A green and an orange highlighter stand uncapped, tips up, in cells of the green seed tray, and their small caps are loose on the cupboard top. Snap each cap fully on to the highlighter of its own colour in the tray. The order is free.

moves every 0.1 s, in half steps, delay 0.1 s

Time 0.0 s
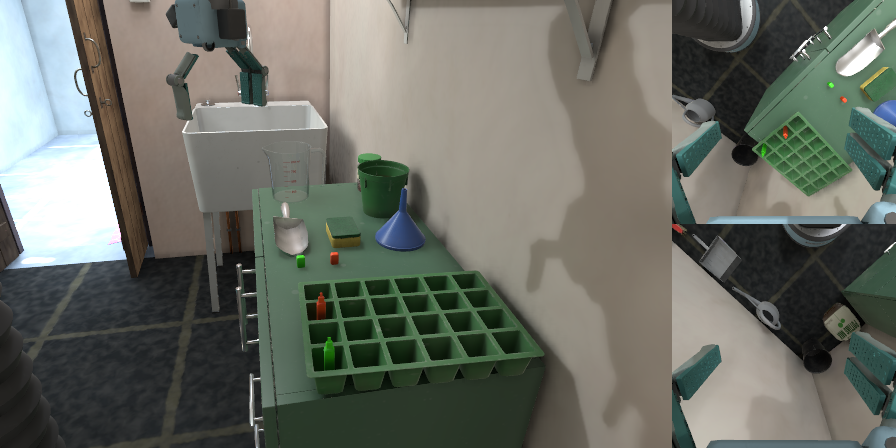C527 R411536248500600500556500583120e364498280 L460533407500600500556500583120e421442438

hold
L501500503
L507500511499498497500
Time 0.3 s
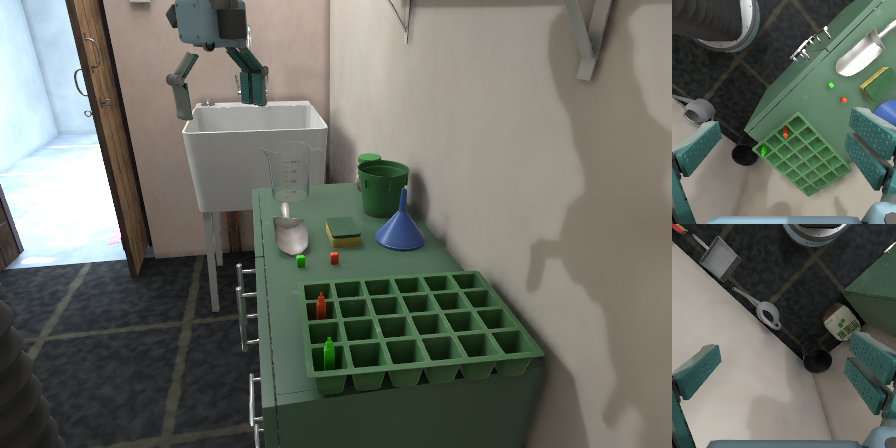C527 R411536248500600500556500583120e364498280 L460533407500600500556500583120e421442439

L520504525498494492500
L532510541496488486500
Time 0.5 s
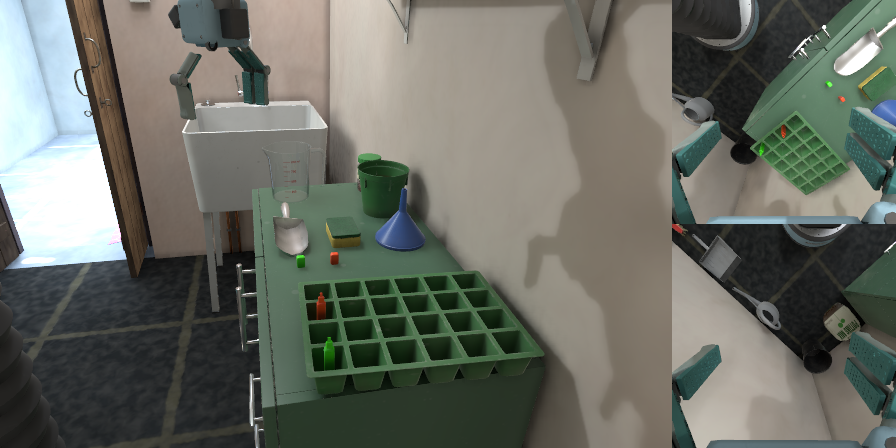C527 R411536248500600500556500583120e364498280 L461533409502600499555500583120e420443440

L544516557496482482500
L549524567496478479500
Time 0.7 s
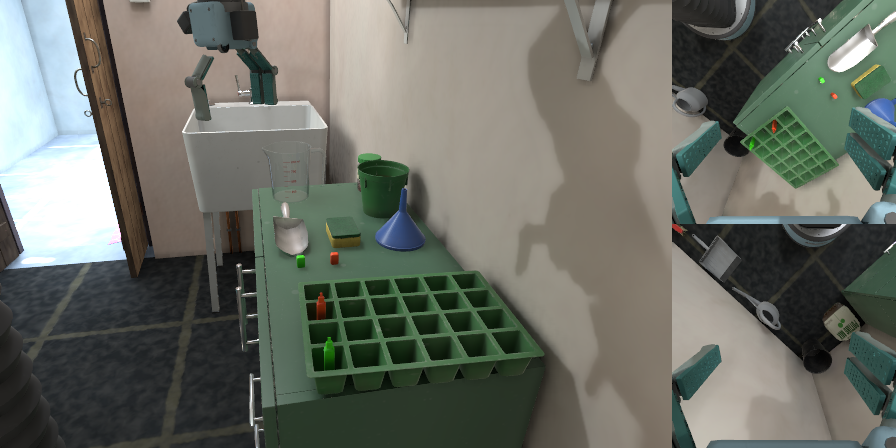C527 R411536248500600500556500583120e364498280 L465535414507600497550499586120e419447446

L551536572495472476500
L552550575496468475500
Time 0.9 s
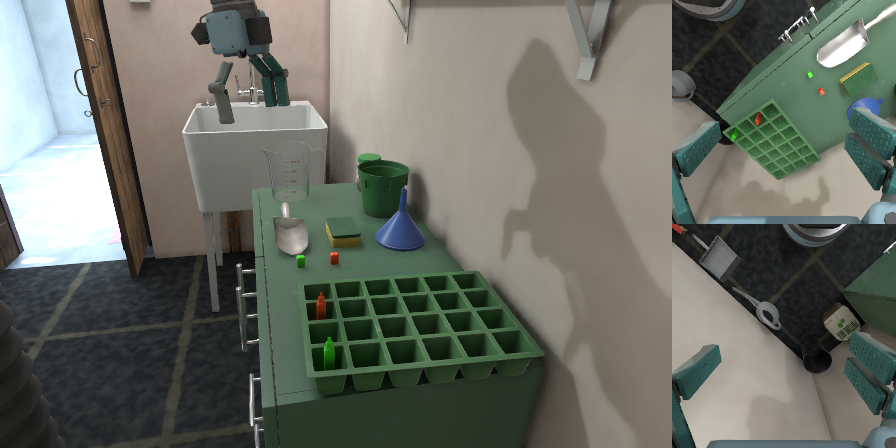C527 R411536248500600500556500583120e364498280 L471538422515599496542498591120e417455453

L546562569498464476500
L540574559498460476500e470634536
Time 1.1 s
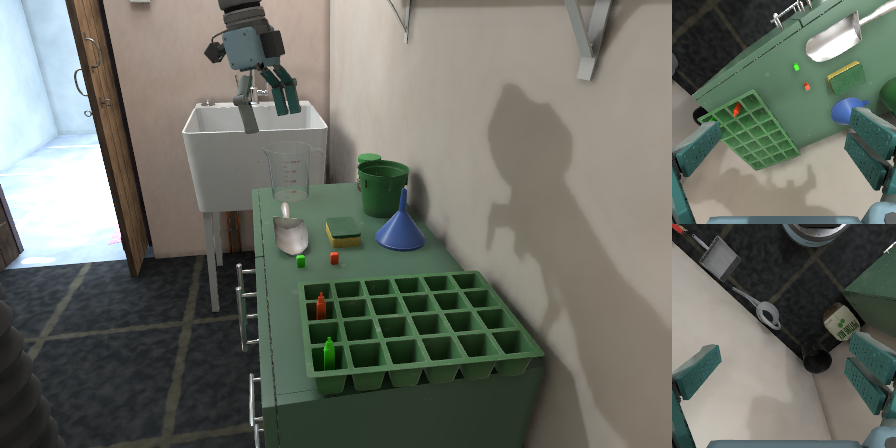C527 R411536248500600500556500583120e364498280 L476544430524597495531497595120e414466461

L531582543498460478500e468646516
L523586524499462481500
